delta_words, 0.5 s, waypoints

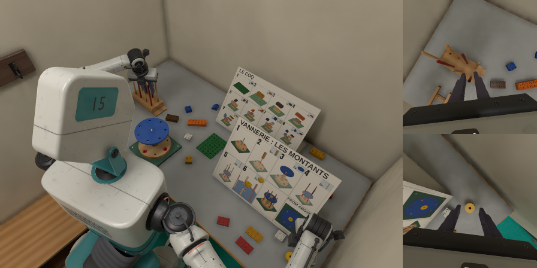R 317 985 269, 0 100 0, -14 0 -99, 56. L -261 896 1023, 3 95 31, 100 0 -10, 24. Base. Camera 1812, 0 77 64, 100 0 0

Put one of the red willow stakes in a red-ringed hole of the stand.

R right 0 L up 10 tipnear 3 B500500500
